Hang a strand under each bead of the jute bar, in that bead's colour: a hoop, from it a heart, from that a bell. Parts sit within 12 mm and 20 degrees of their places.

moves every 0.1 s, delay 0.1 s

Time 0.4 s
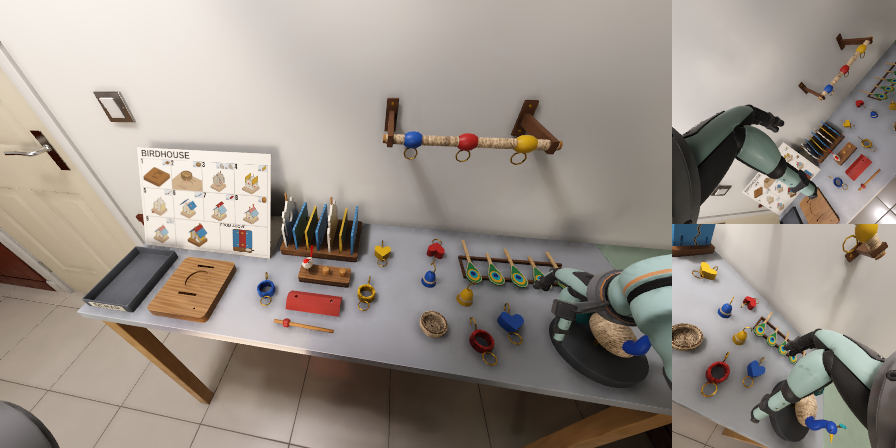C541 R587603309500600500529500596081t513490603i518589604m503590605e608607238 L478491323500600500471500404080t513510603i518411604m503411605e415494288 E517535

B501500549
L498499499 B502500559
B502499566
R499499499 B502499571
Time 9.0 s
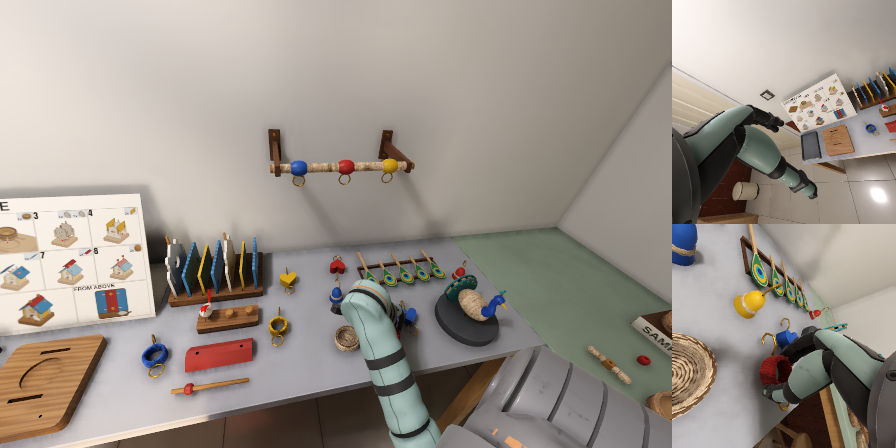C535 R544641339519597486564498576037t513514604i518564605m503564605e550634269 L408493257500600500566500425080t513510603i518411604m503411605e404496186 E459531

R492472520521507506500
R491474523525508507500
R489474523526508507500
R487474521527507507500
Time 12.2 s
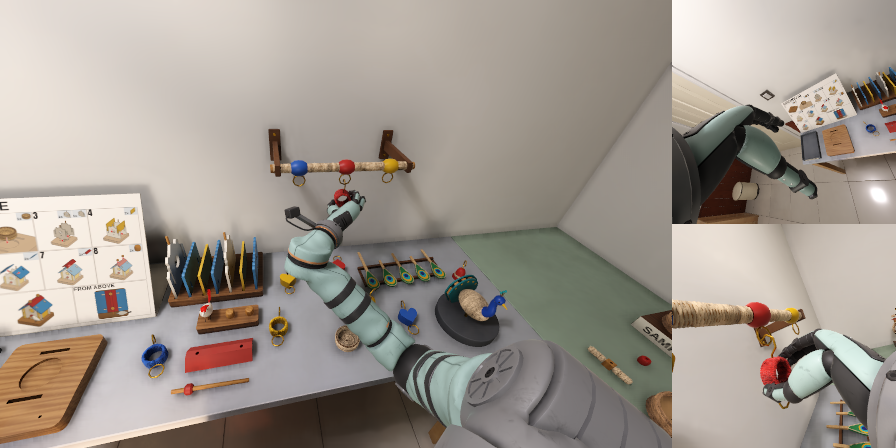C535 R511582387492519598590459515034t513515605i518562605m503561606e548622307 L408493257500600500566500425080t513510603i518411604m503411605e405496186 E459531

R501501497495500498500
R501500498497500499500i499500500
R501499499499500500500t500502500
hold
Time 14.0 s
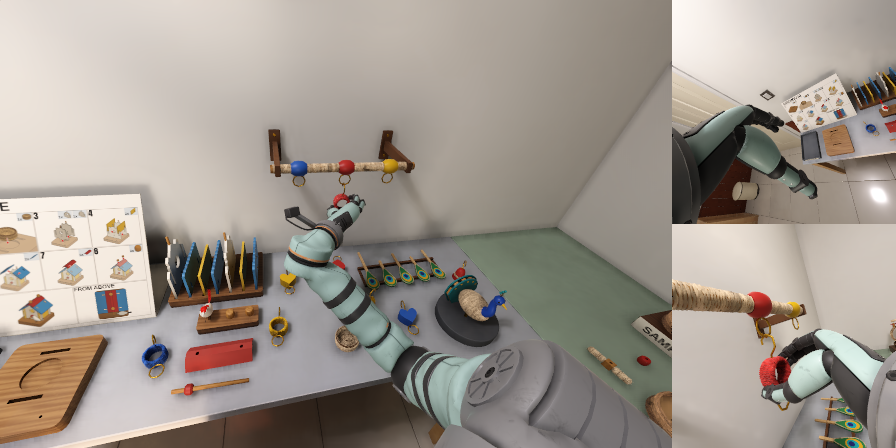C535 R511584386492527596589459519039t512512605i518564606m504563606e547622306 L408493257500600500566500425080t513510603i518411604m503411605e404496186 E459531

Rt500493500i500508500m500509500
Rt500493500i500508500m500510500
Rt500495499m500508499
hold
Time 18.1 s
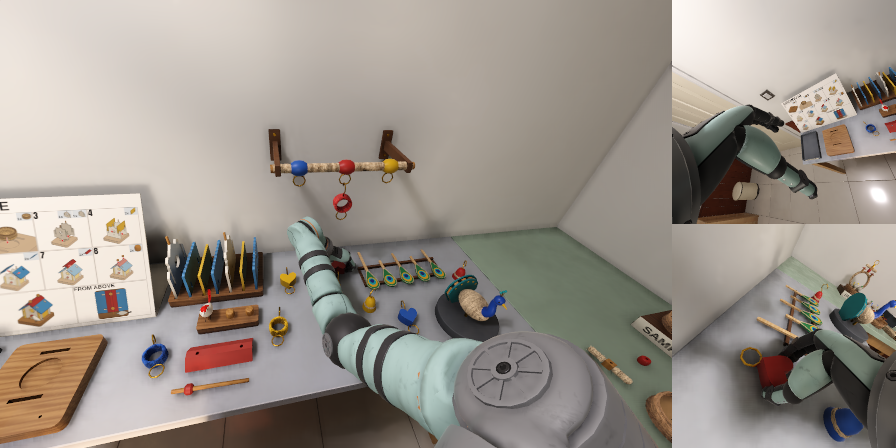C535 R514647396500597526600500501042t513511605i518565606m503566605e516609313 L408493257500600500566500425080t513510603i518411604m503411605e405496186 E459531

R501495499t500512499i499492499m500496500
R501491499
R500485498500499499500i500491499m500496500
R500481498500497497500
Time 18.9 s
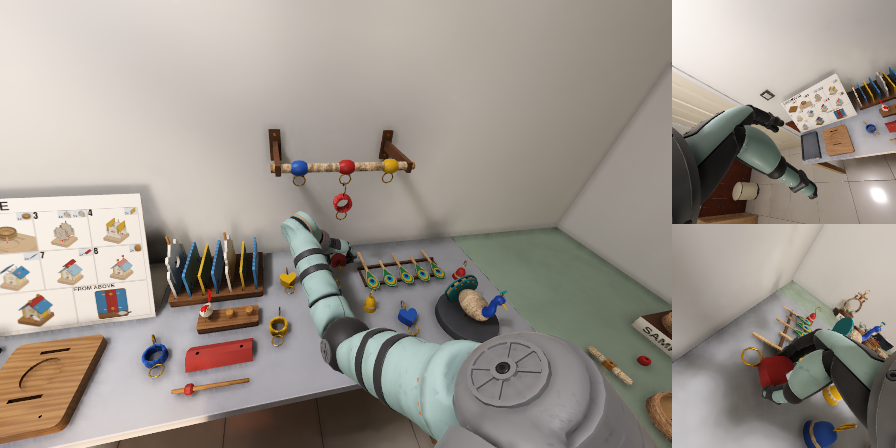C535 R514637394511596526598485515039t512513605i518564606m503565605e515610312 L408493257500600500566500425080t513510603i518411604m503411605e405496185 E459531

R499493493499481479500
R500492493499481479500
R500491492499480479500
R500491492499480480500
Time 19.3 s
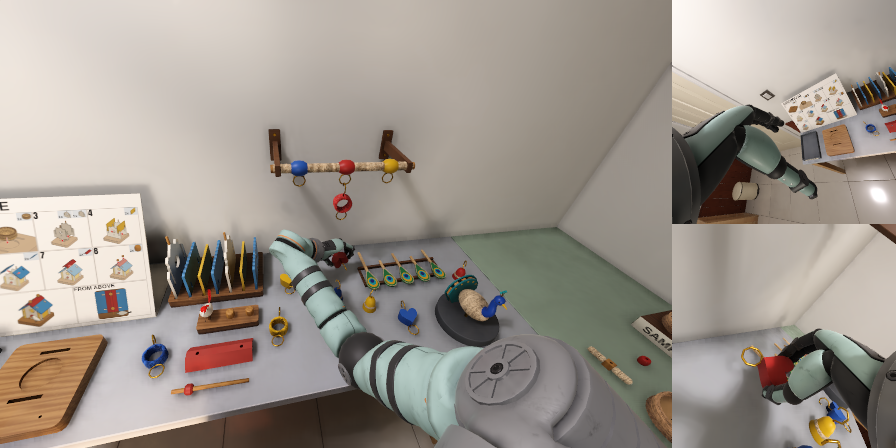C535 R513634392533589531579456542039t512513604i518564606m503565605e523616309 L408493257500600500566500425080t513510603i518411604m503411605e405496185 E459531

R500491492499480480500
R500491492500479481500
R501490493500479481500e540504502
R502490493500479481500e542500505
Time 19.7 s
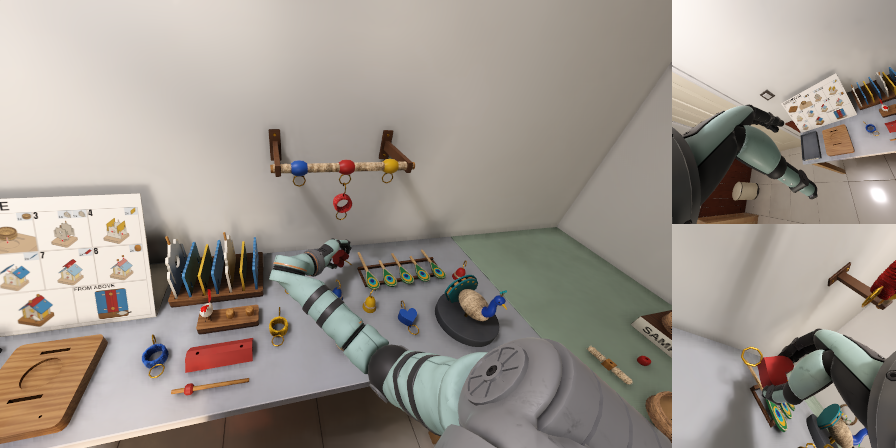C535 R513630389547577544545437563039t512513604i518564606m503565605e537622306 L408493257500600500566500425080t513510603i518411604m503411605e405496186 E459531

R502491492501479481500e542496506
R501490492501479481500
R502490492501479482500
R502490492502478482500
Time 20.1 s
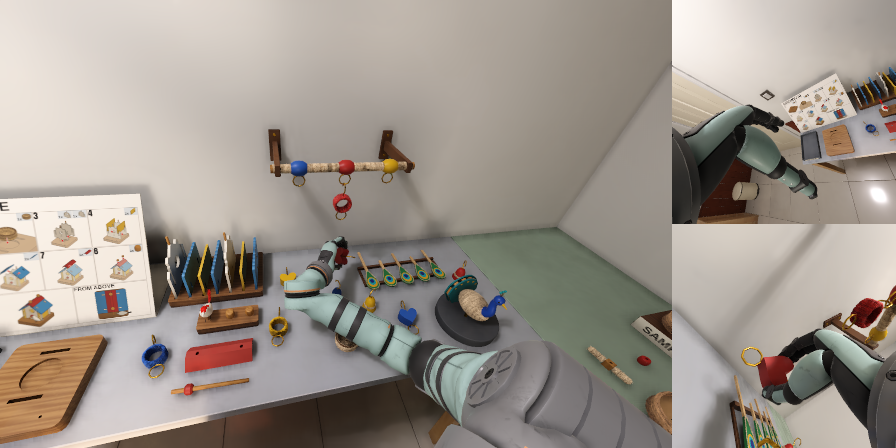C535 R513626386551561560503429570039t512513604i518564606m503565605e555620308 L408493257500600500566500425080t513510603i518411604m503411605e404496186 E459531

R502489493503478482500
R503489493503479482500e541470515
R503489493503479482500
R503488494504479482500
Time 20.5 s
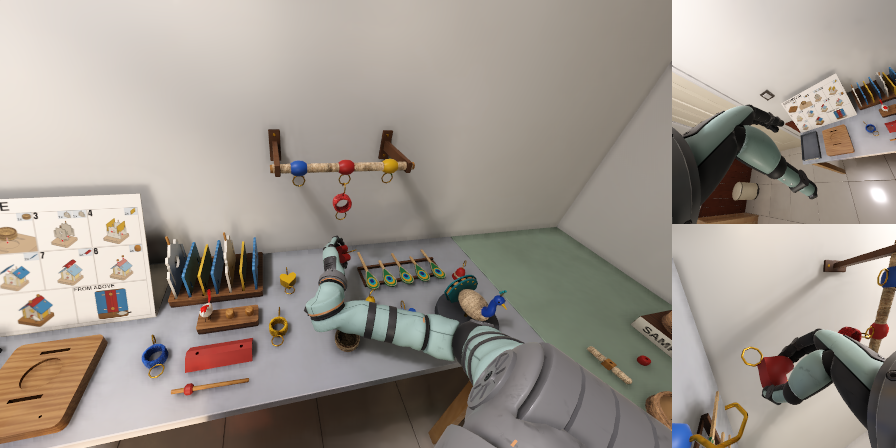C535 R514622383543545578460431561039t512513604i518564606m503565605e574611313 L408493257500600500566500425080t513510603i518411604m503411605e404496186 E459531

R503488494504478481500
R502488493504479481500
R502487493505479482500
R503487494506479482500e519448512
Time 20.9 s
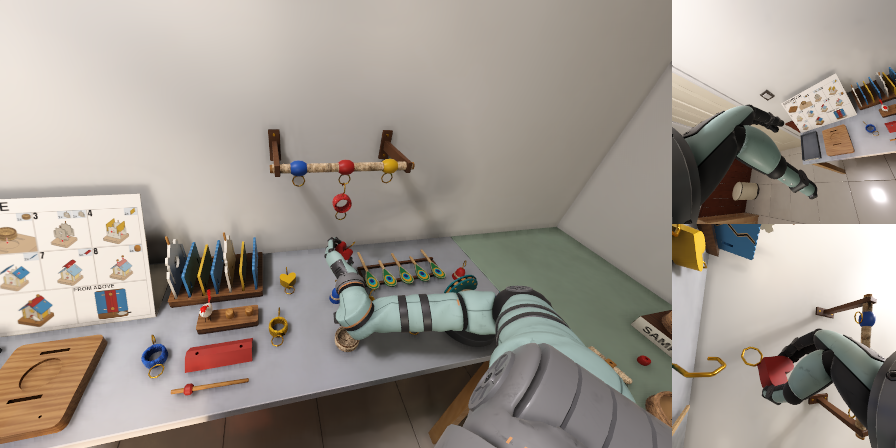C535 R514617380525529592425446538039t512513604i518564606m503565605e588593319 L408493257500600500566500425080t513510603i518411604m503411605e404496186 E459531

R503487494506479481500
R502487495506480481500
R502487495507480481500t500511499m501496499
R502487495507480481500
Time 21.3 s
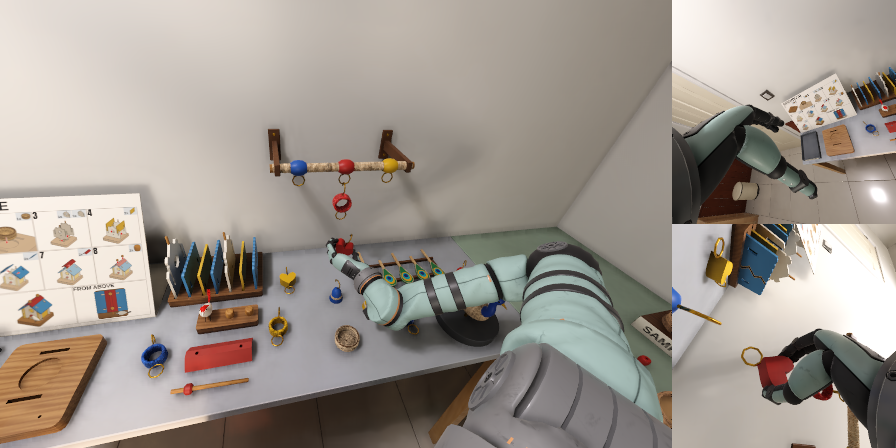C535 R514612378501516599405469506039t512513604i518564606m503565605e595571323 L408493257500600500566500425080t513510603i518411604m503411605e404496186 E459531

R502485496506483483500
R501483497505486485500
R499484501504490489500
R497486506502494494500
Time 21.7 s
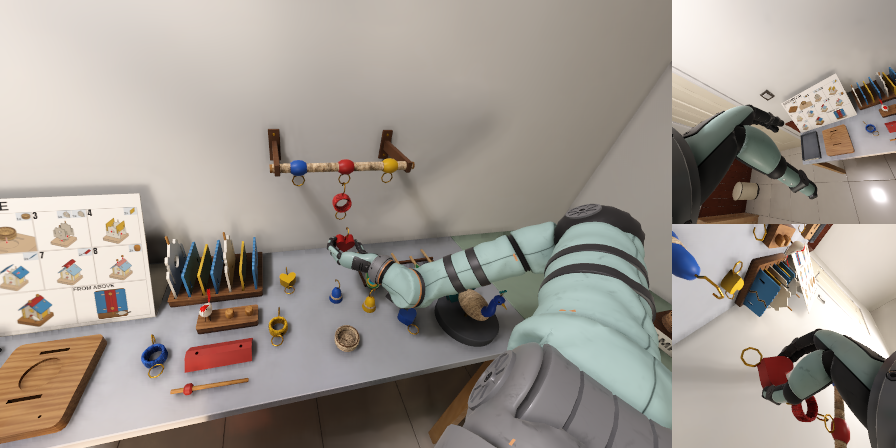C535 R514606377480510598402494481039t512512605i518563606m504565605e597553322 L408493257500600500566500425080t513510603i518411604m503411605e404496186 E459531

R497490507501497498500
R498495506
R499497503500500500500
hold
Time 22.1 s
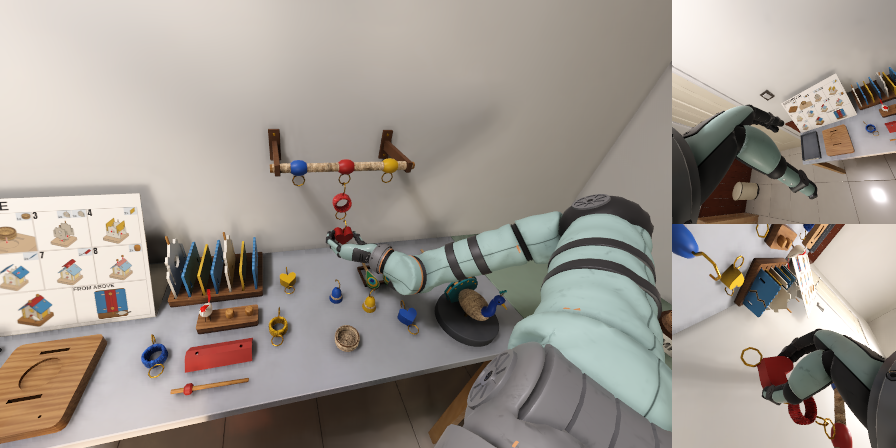C535 R513603380477509597403498477039t512512605i518563606m504565605e597549322 L408493257500600500566500425080t513510603i518411604m503411605e404496186 E459531

hold
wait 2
R499498499
hold
hold
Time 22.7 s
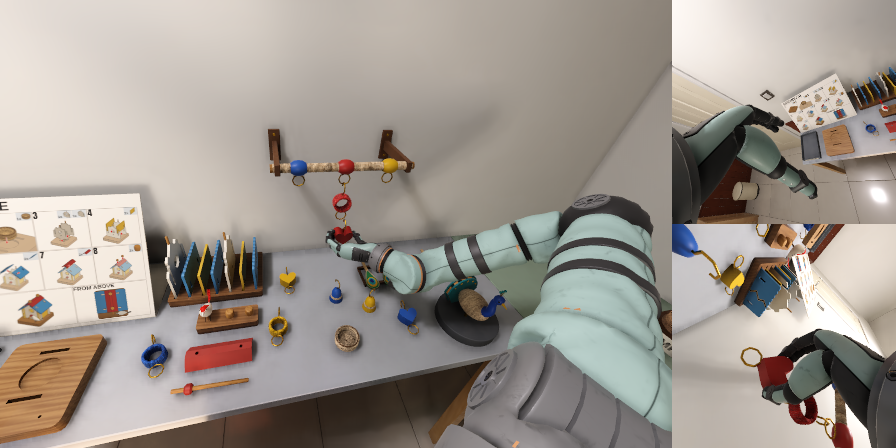C535 R513603380477509597403498477039t512512605i518563606m504565605e597549322 L408493257500600500566500425080t513510603i518411604m503411605e404496186 E459531

R500498498
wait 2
R499498501501500501500
R498499505502500501500
R497499509502501501500
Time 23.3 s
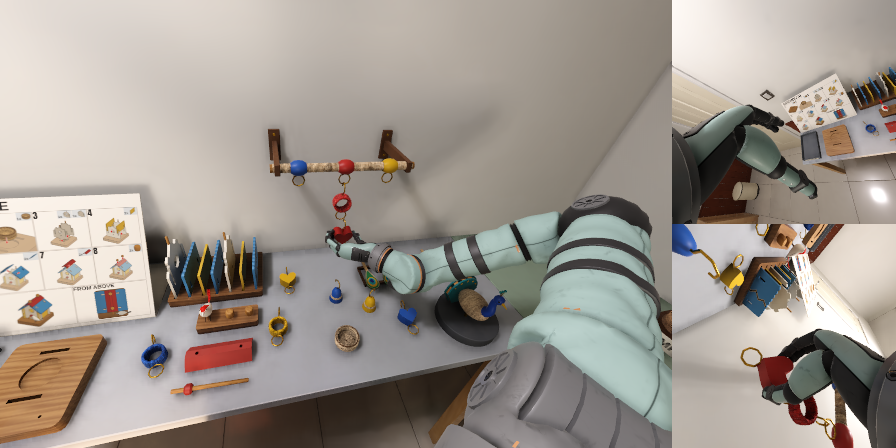C535 R513603380477509597403498477039t512512605i518563606m504565605e597549322 L408493257500600500566500425080t513510603i518411604m503411605e404496186 E459531

R496499512502501501500
R497500512499500500500t502512498
R498501509496500499500
R499503503492500499500
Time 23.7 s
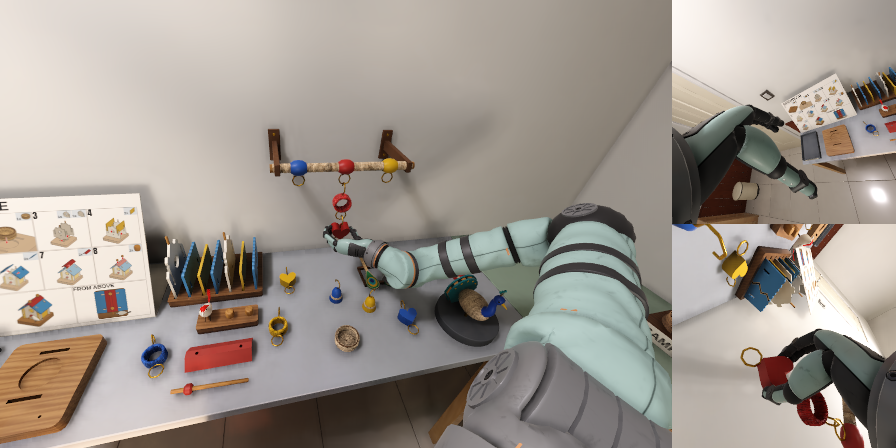C535 R511604386477507597403497478039t512512605i518563606m504565605e596553323 L408493257500600500566500425080t513510603i518411604m503411605e404496186 E459531

R500504499489500498500
R500502497491500498500
R500501497495500498500
R500500498498500499500
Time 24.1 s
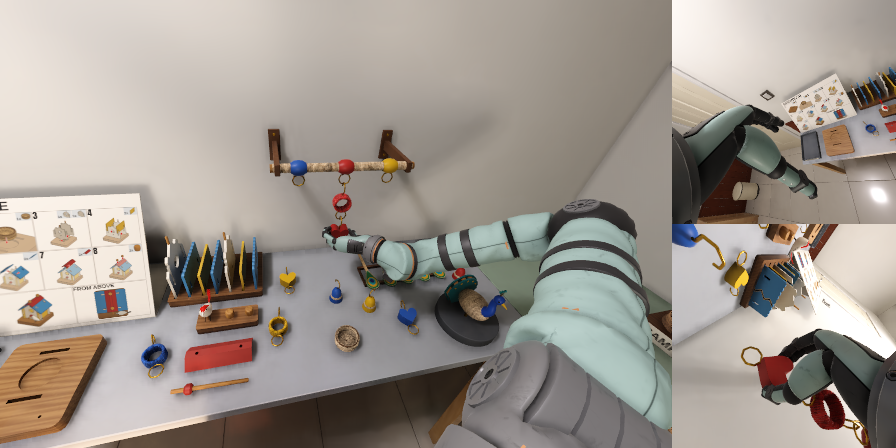C535 R511606386478520595402496478039t513512604i518563606m504565605e595552324 L408493257500600500566500425080t513510603i518411604m503411605e404496186 E459531

hold
hold
R501499499t500509499i499495499m500497499
R501500499t500503500i500498500m500499500
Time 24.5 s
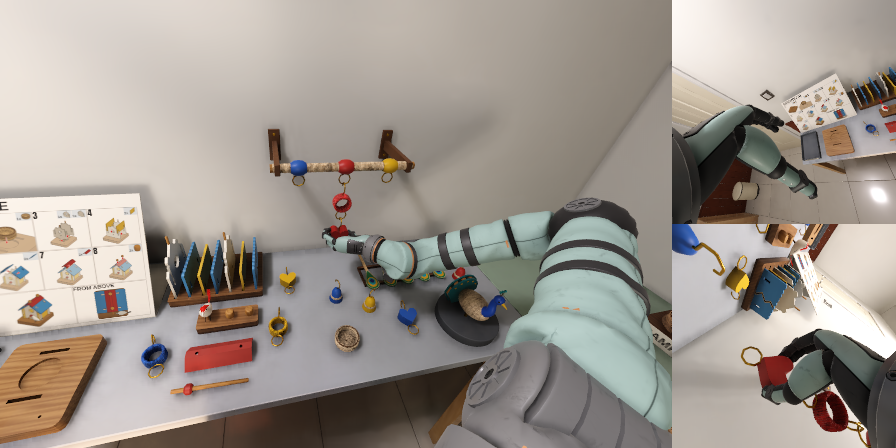C535 R511607386478522595402497478039t513512604i518563606m504565605e595551324 L408493257500600500566500425080t513510603i518411604m503411605e404496186 E459531

Rt500499500i500501500m500501500
Rt500499500i500501500m500501500
Rt500498500i500502500m500502500
Rt500498500i500502500m500503500
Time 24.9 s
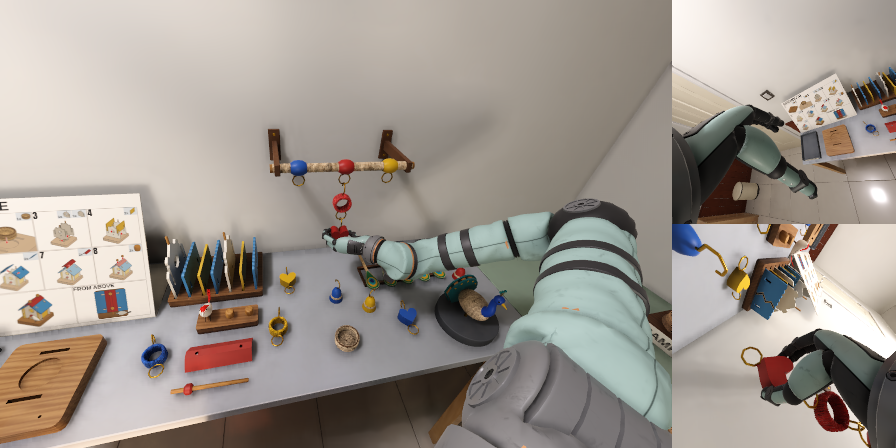C535 R511607386478522595402497478042t513511605i518565606m504566605e595552324 L408493257500600500566500425080t513510603i518411604m503411605e404496186 E459531

Rt500494500i500507500m500506500
Rt500493500i500509500m500508500
R500498498
Rt500497500i499504500
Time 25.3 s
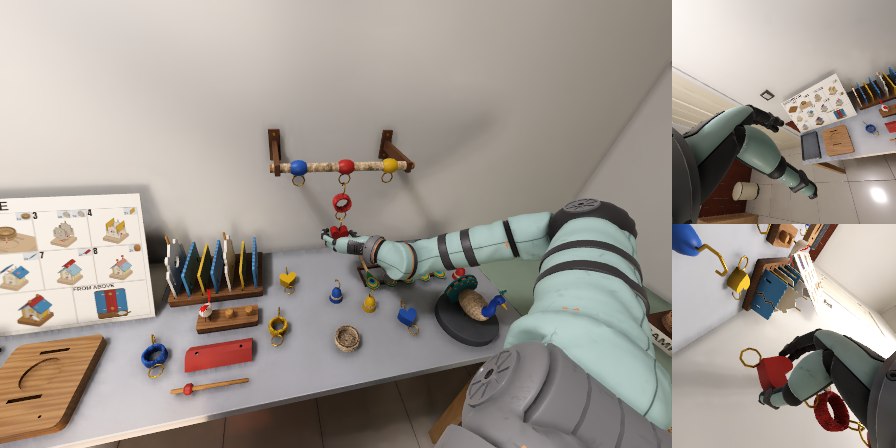C535 R511607386478522595402497478055t513505605i519573606m503573605e595552324 L408493257500600500566500425080t513510603i518411604m503411605e404496186 E459531

R500498497t500497500i499504500m500504500
R501498494t500492500i499509500m500508500
R502498487t500489499i500511499m500511500
R501499477500501500500
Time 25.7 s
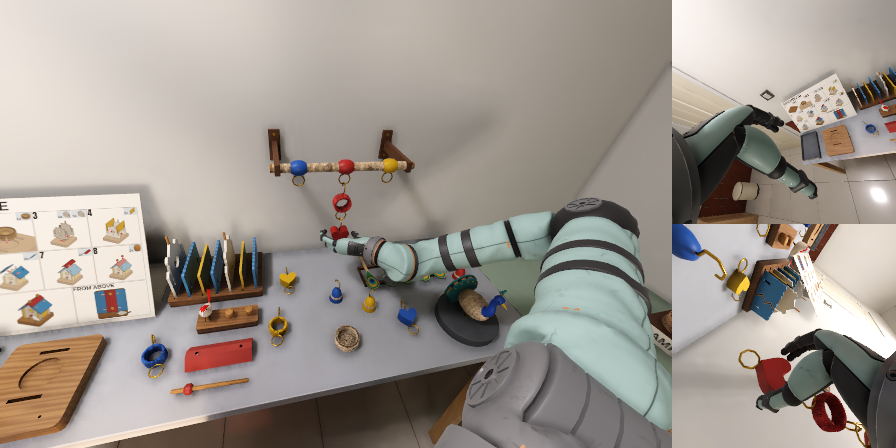C535 R511607385478522595402497478064t513501605i518578606m503578605e595551323 L408493257500600500566500425080t513510603i518411604m503411605e404496186 E459531

R496499468501502500500
R487499461503502501500t500498500
R476500459504503501500i500501500
R465500461503504501500e488540511
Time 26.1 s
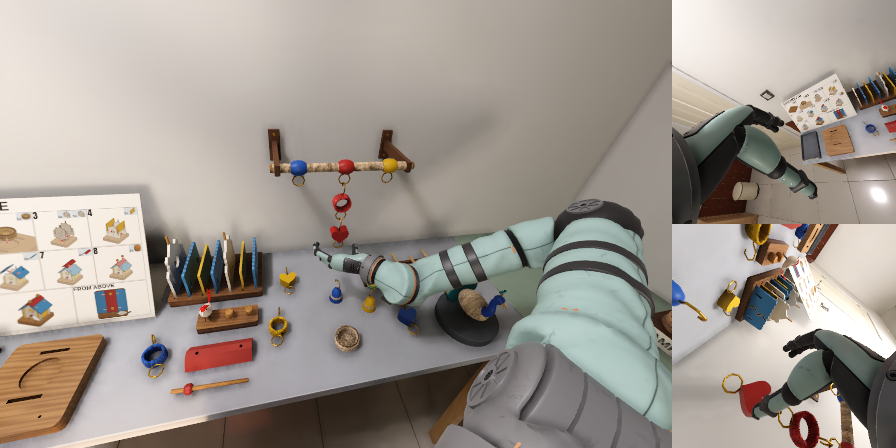C535 R508608370481520596402497481081t513492604i518586605m503586605e596551323 L408493257500600500566500425080t513510603i518411604m503411605e404496186 E459531

R457499464502504501500e479550514
R453498466501503501500e470555514
R451498468500502500500e461554513
R451498470497501499500e455549510
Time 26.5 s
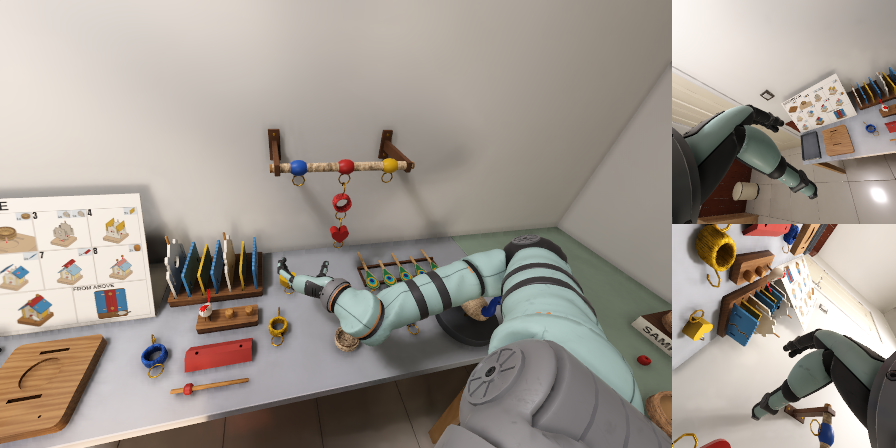C535 R489608355487517598401496487081t513492604i518587605m503586605e588572328 L408493257500600500566500425080t513510603i518411604m503411605e404496186 E459531

R450499471494500498500e450541508
R450500472491498497500e448532506
R450501473488496497500e447522505
R451502475484494495500
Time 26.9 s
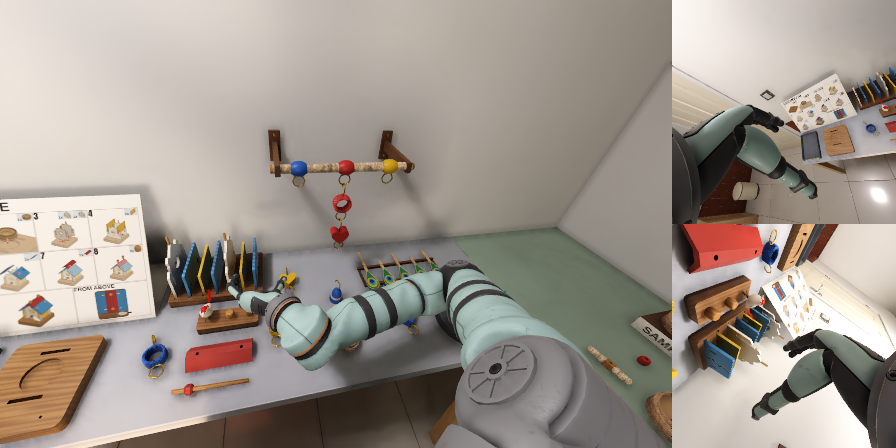C535 R467609343487528595401498487081t513492604i518587605m503586605e566591332 L408493257500600500566500425080t513510603i518411604m503411605e404496186 E459531

R451504477481492494500
R452506479479491493500
R455508480477491492500
R457511481476490492500
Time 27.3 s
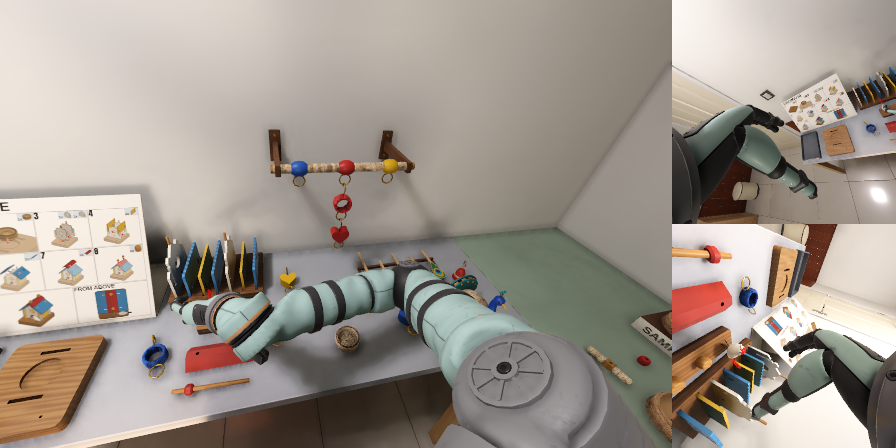C535 R445613332481556581403503475081t513492604i518587605m503586605e544595333 L408493257500600500566500425080t513510603i518411604m503411605e404496186 E459531

R460513484475489491500
R463516486474489491500
R466519488474489491500
R470521491476490491500
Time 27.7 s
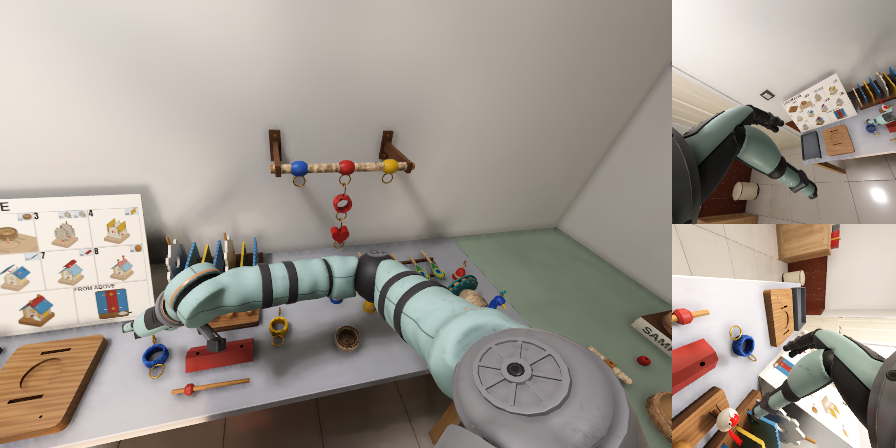C535 R427621324481584552409505458081t513492604i518587605m503586605e527590333 L408493257500600500566500425080t513510603i518411604m503411605e405496186 E459531

R476522494479492493500
R483523496484494496500
R489521499490496498500
R496515501495498499500
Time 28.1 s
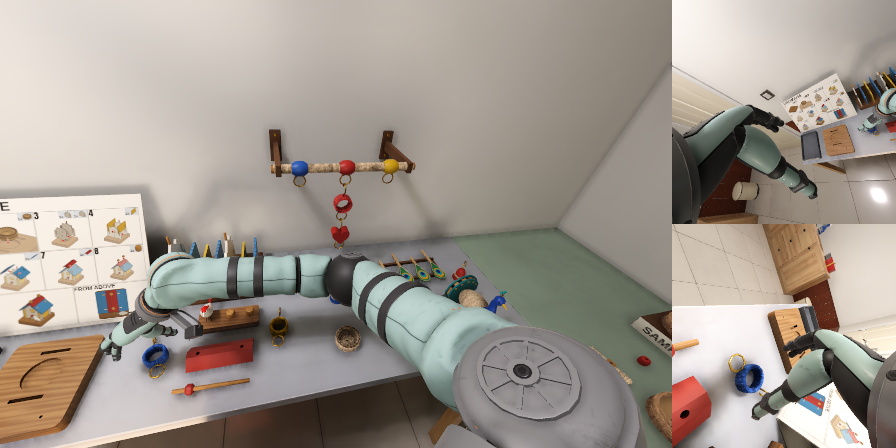C535 R417632320486596524415501447081t513492604i518587605m503586605e515588330 L408493257500600500566500425080t513510603i518411604m503411605e405496186 E459531

R500508501
hold
hold
hold
R501499500
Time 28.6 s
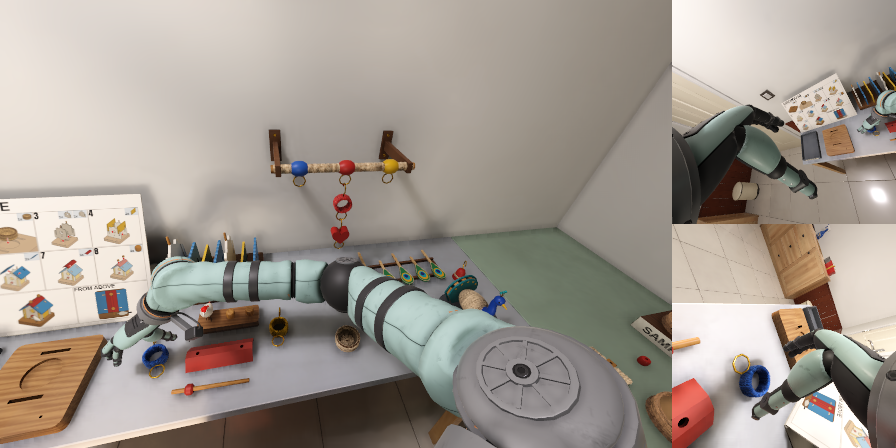C535 R416636320486597522416500446081t513492604i518587605m503586605e513590328 L408493257500600500566500425080t513510603i518411604m503411605e405496186 E459531

R501500500t500503501i500497501m500498500
R501507501t500509500i500491500m500492500
R502515502t500513500i500488500m500488500
R502519503500501500500i500490500m500488500
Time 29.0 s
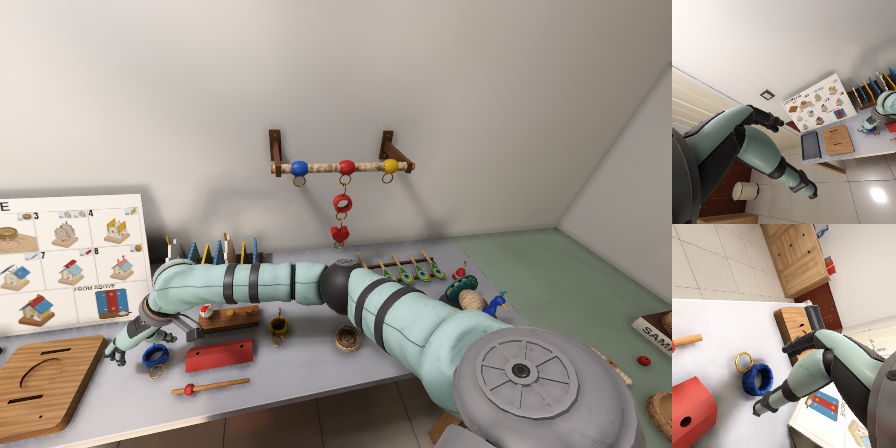C535 R416638321486597522416500446071t513498605i518581606m503582605e513591327 L408493257500600500566500425080t513510603i518411604m503411605e405496186 E459531

R501519503t500509500i500490500m500488500
R500514502t500511500i500488500m500488500
R501509501t500506500m500493500
R501504500t500504500i500496500m500495500
